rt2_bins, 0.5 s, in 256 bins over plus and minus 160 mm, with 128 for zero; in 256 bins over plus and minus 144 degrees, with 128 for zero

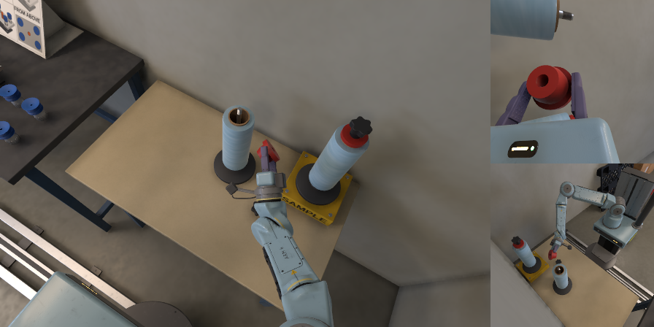R 658 -75 1037, 76 56 33, -49 18 85, 62. Camera 304 -171 1648, 43 18 -88, 50 -86 7

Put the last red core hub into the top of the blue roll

0 140 181 179 98 99 139 48
